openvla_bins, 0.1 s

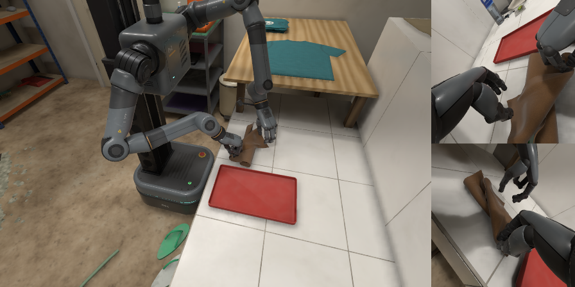R 79 42 1041, 6 74 67, 100 -8 0, 0, tips 17 39 123, 24 53 125, 6 50 125, -14 43 56. L 222 -31 1056, 8 70 71, -41 -63 67, 43, tips 17 -17 123, 26 -76 125, 6 -76 125, -13 -40 67. Base. Camera 770, -2 -72 -69

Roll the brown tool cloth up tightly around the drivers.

128 128 128 128 128 128 0 128 128 128 128 128 128 128 128 128 128 128 128 129 129 127 127 128 130 115 128 128 128 128 128 128 128 128 128 128 128 128 128 128 128
